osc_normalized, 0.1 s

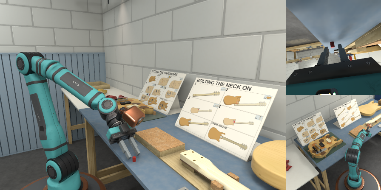R 192 -500 27, -1 -80 -60, 100 -1 0, 31. Camera -194 -1032 405, 62 76 -22, 77 -63 0

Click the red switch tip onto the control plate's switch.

[0.001, -0.006, -0.011, 0.000, 0.000, 0.000, 0.44]
